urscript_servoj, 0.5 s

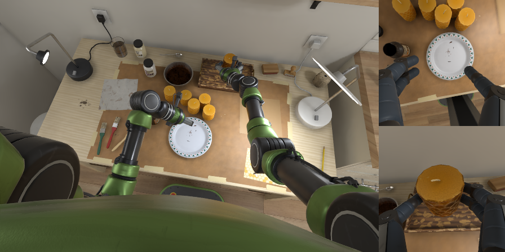R joints -8 23 48 79 -35 17, 765 -77 190, 88 2 -48, 3 -100 0, 56, tips 0 -37 145, 12 36 147, -12 37 147. L joints -5 -13 117 43 -92 79, 423 107 231, 31 -9 -95, -26 -96 0, 78, tips 0 48 145, 12 -47 147, -12 -47 147. Torso joints 792. Camera 90 10 1012, 37 6 -93, 16 -99 0
servoj([-0.1375, 0.4024, 0.8436, 1.3785, -0.6134, 0.3033]) # right
rq_move(141) # right
set_thumb([0.000, -0.037, 0.145]) # right
set_index([0.012, 0.036, 0.147]) # right
set_middle([-0.012, 0.037, 0.147]) # right
servoj([-0.0900, -0.2352, 2.0392, 0.7450, -1.6100, 1.3790]) # left
rq_move(98) # left
set_thumb([0.000, 0.048, 0.145]) # left
set_index([0.012, -0.047, 0.147]) # left
set_middle([-0.012, -0.047, 0.147]) # left
set_torso([0.792])

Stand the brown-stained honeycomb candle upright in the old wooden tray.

servoj([-0.1187, 0.5196, 0.6454, 1.4840, -0.6095, 0.1683]) # right
rq_move(171) # right
set_thumb([0.000, -0.019, 0.142]) # right
set_index([0.012, 0.022, 0.144]) # right
set_middle([-0.012, 0.021, 0.144]) # right
servoj([-0.0898, -0.2369, 2.0411, 0.7453, -1.6099, 1.3785]) # left
rq_move(96) # left
